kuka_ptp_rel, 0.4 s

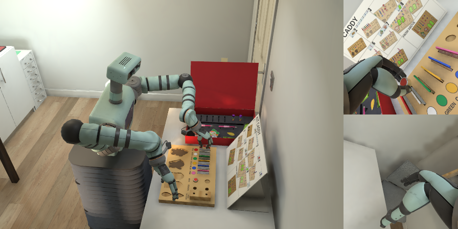R joints 35 143 -25 120 -100 71 -123, 400 -473 299, 0 0 -100, 64 -77 0, 81, tips 13 -10 103, 18 89 104, 3 90 105. L joints 95 40 -80 108 78 -91 112, 517 2 107, 0 0 -100, -99 17 0, 18, tips 12 -23 104, 18 -53 105, 4 -53 106. Torso joints 196. Base. Camera 562 -1288 1266, -13 80 -59, 99 14 -4

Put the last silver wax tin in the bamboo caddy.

R: PTP_REL {A1 -0.02, A2 0.02, A3 0.07, A4 0.03, A5 0.00, A6 0.04, A7 0.03}
L: PTP_REL {A1 1.50, A2 -15.90, A3 0.72, A4 -15.10, A5 -1.77, A6 3.48, A7 -7.65}
L: GRIP(3.0)
